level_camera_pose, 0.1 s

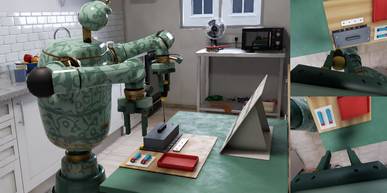R -43 391 1094, 0 100 1, 92 0 -38, 50. L 79 339 1519, 3 100 -7, -71 -3 -70, 29. Base. Camera 568, -1 24 97, 100 3 0
R489598523500600501592500462050 L520585630503600493429497430029 B500500500

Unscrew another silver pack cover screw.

L519585630504600496472497404019
